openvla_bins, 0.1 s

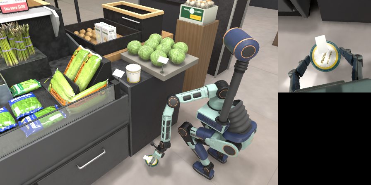R 110 591 1693, -33 66 68, 46 -52 72, 115. Camera 1584, 0 -81 -58

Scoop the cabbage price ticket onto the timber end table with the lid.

125 130 120 129 125 126 194
